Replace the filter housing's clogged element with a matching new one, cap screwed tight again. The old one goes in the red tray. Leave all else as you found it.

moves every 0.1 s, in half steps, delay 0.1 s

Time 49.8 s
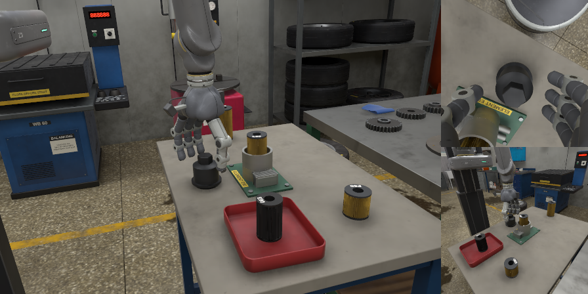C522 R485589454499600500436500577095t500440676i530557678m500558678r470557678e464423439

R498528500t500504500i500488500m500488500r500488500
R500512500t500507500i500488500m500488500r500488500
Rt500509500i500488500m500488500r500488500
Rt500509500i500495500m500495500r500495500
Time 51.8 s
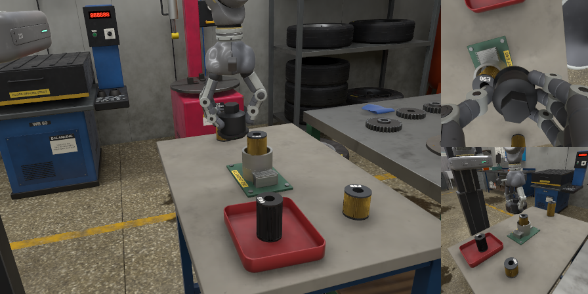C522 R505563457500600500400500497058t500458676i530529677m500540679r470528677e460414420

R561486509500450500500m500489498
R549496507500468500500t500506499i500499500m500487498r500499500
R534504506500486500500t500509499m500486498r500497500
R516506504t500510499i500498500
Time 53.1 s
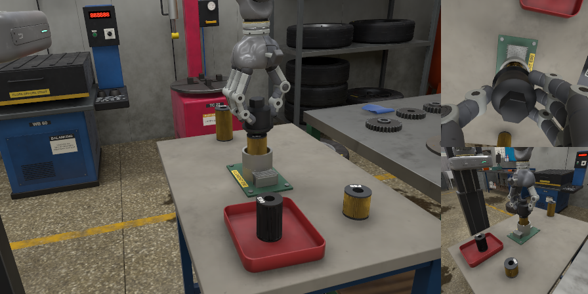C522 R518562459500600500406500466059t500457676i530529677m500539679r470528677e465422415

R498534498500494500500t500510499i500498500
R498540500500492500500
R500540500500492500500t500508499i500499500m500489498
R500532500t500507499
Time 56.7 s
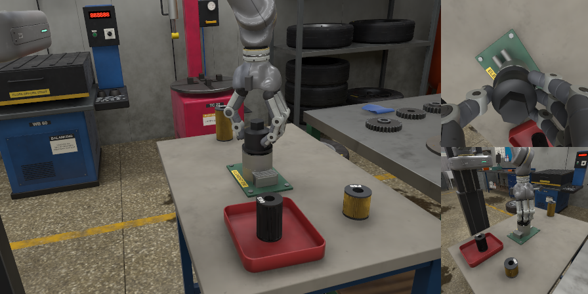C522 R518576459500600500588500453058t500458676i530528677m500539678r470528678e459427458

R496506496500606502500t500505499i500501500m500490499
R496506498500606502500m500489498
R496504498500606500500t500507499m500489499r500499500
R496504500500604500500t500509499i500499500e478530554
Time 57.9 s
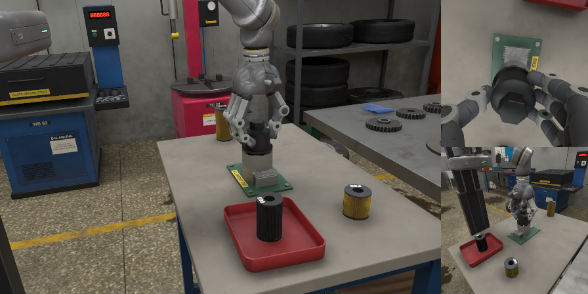C522 R518576459500600500403500476058t500457676i530527676m500538678r470527677e447444487

R500504498500586500500t500510499
R500504496500564500500t500509499m500489499
R500502496500534500500
R498502496500512500500t500508499i500501500m500489499r500500501
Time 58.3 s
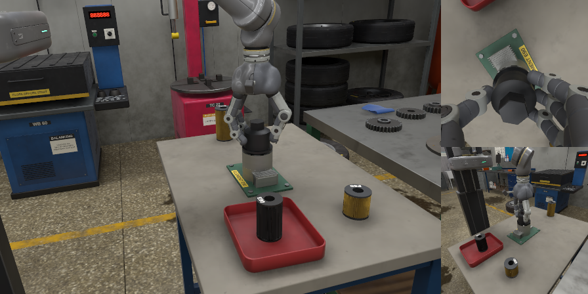C522 R518576459500600500405499533058t500457676i530527677m500539678r470527677e444451492

Rt500507499
Rm500490498
R498504496t500505500m500492499
R500504498498498500500t500502500m500497500
R500502498498496500500t500499500m500501500r500501500
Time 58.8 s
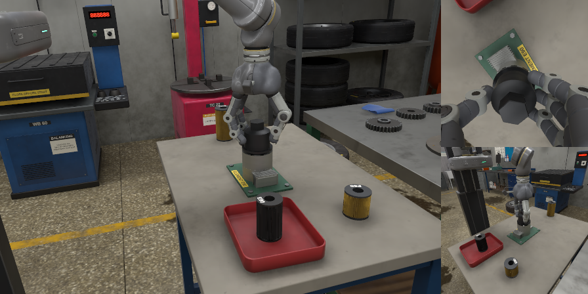C522 R518576459499600500406499535059t500457676i530528678m500539678r470528678e444451492

Rt500498500i500502500m500502500r500503500
R500502500500496500500t500497500i500504500m500503500r500504500
R500502500500486500500t500496500i500505500m500504500r500505500
R500500500500472498500t500493500i500515500m500507500r500515500
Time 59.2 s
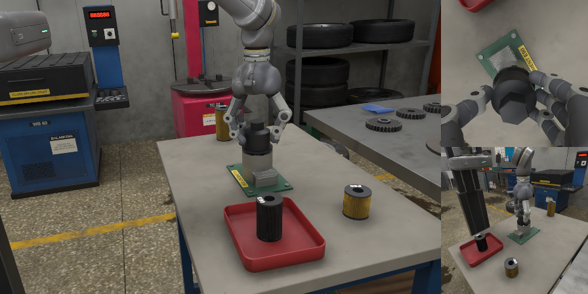C522 R518576459499600500405499532063t500455676i530530678m500541678r470529678e444451492

R500500500500452498500t500495500m500503500
R500500500500434500500t500499500r500511500
R500498500500416500500t500502500
R500498500500404500500
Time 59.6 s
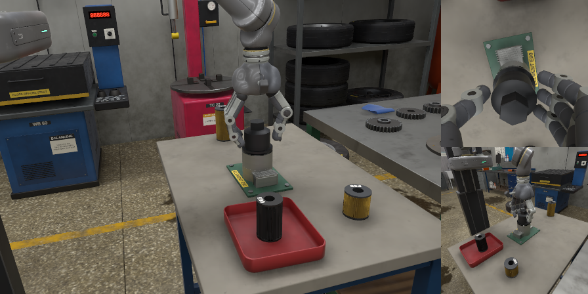C522 R518576459500600500401500489072t500450676i530544678m500546678r470544678e445447490

R500498500500398502500
R500500498500398502500
R500500500502398500500
R498500500502398500500e518472464
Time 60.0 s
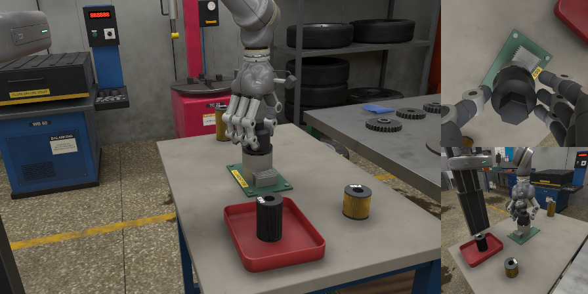C522 R518576459500600500438499422070t500452676i530544678m500545678r470545678e450440482

R500498500500398500500
R500500500500398500500
R500500500500398500500
R500500498500398500500
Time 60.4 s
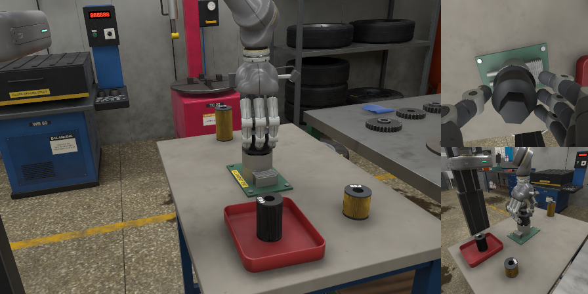C522 R518576459500600500503500400070t500452676i530544678m500545678r470545678e453433474

R500500500500398500500
R500498500502398502500
R498500500500398502500
R500500500500398500500
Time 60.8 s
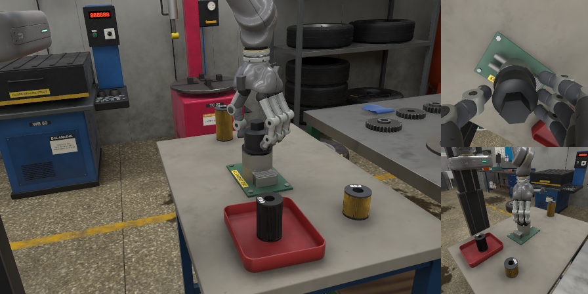C522 R518576459500600500574500433070t500452676i530544678m500545678r470545678e458429463

R498500500502400500500
R500500500502400500500
R500500498500398500500
R500498500500398500500
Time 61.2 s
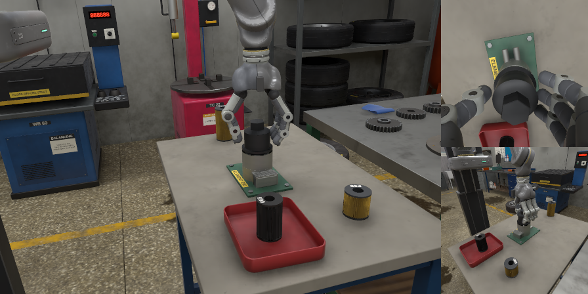C522 R518576459500600500600500505070t500452676i530544678m500545678r470545678e461426453

R500500500500398500500
R500500498500398500500
R500500500500398502500
R500500500500398502500
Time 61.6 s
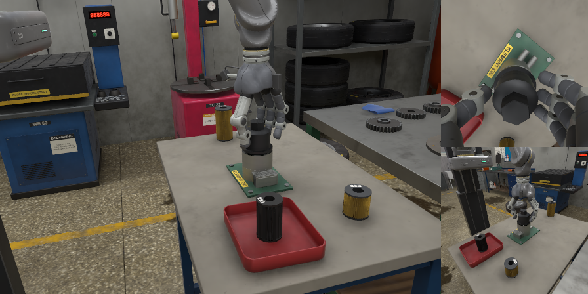C522 R518576459500600500558500582070t500452676i530544678m500545678r470545678e464425444

R500500500500400500500e510502467
R500500500500400500500
R498500500500398500500
R500500500500398500500
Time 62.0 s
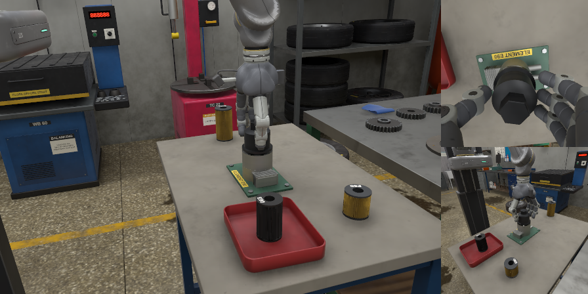C522 R518576459500600500482500598070t500452676i530544678m500545678r470545678e466426436

R500500500502398500500
R500500500502398500500
R500500498500398500500
R500500500500398500500
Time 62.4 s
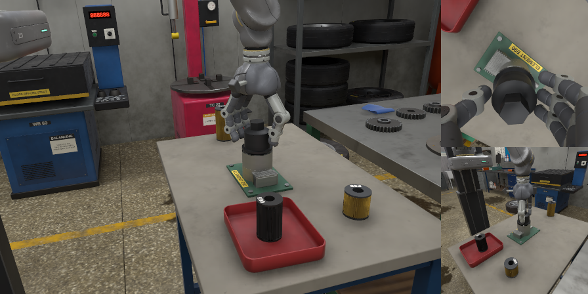C522 R518576459500600500417500556070t500452676i530544678m500545678r470545678e468428427

R500500500500398500500
R500500500500402500500
R500500500500420500500
R500500500500440500500
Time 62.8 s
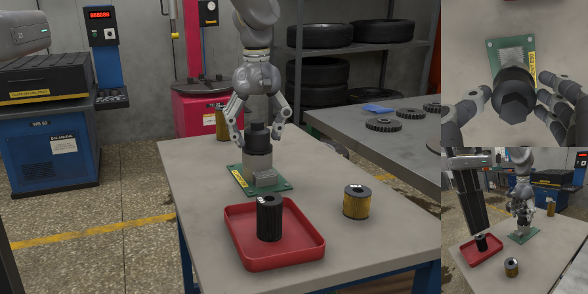C522 R518576459500600500401500483070t500452676i530544678m500545678r470545678e470430419

R500500500500468500500
R500500500
R500500500500500500500
hold
Rt500504500i500496501m500496500r500496501
R500500500500502500500t500505500i500495501m500495500r500495501
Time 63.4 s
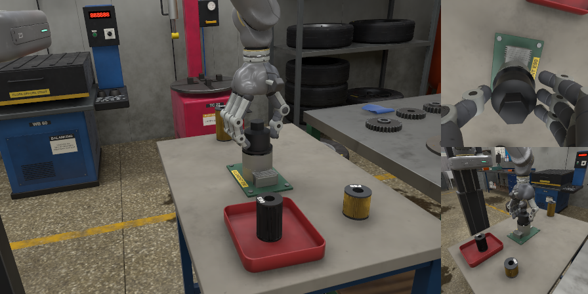C522 R518576459500600500407500463070t500452676i530544678m500545678r470545678e470431416

R500500500500504500500t500505500m500495500
Rt500505500i500495500m500495500r500495500
R500500500500504500500t500505500i500496500m500495500r500496500
R500500500500514500500t500511498i500494499m500494499r500494499
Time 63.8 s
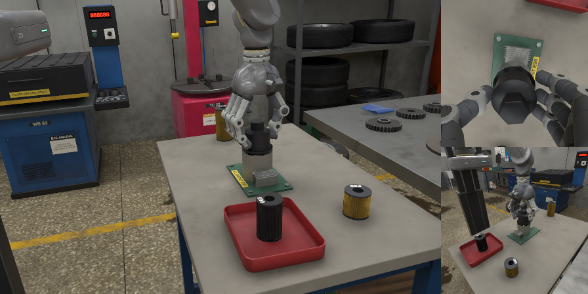C522 R518576459500600500406500465061t500456676i530540678m500541678r470540679e470431417

R498500500500528500500t500523494i500489497m500488497r500489497
R498500500500548500500t500529491i500487496m500484496r500487496e496490520
R498500498500568500500t500524493i500492498m500485497r500492498
R494498499500586500500t500521495i500495500r500495500
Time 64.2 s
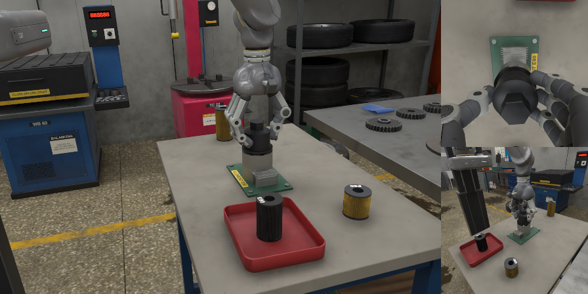C522 R518576459500600500401500486057t500460675i530529676m500541678r470530676e470431419

R494498499500598500500t500516496i500498500m500486498r500498500
R494498499500602500500t500513498i500500501m500488499r500499501
R494498499500604500500t500510499i500501501m500490499r500501501
R496498502500604500500t500508499i500502501m500491499r500502501
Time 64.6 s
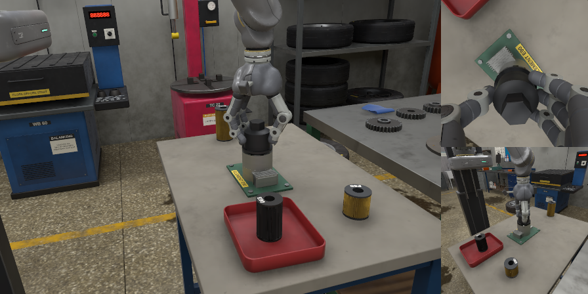C522 R518576459500600500411500545057t500461675i530529676m500541678r470529677e469428425

R496500502498604500500t500506499i500502500m500492499r500502500
R496500502498604500500t500505499i500503500m500493499r500503500
R498500502500604500500t500503499i500503500r500503500
R498500502500604500500e487494547
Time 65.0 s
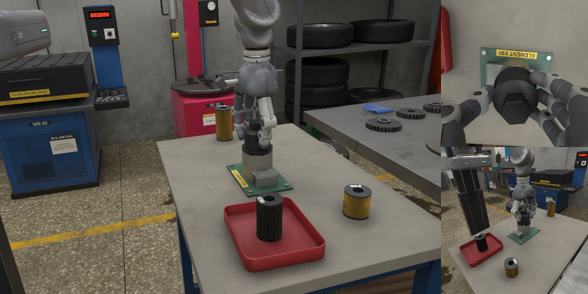C522 R518576459500600500480500598058t500460676i530531677m500542679r470531677e467426433

R498498502500604500500t500506499m500491499
R498500502500602500500t500510499i500498500m500490499r500498500
R500500500500602500500t500513497i500496499m500489498r500496499
R500498500498602500500
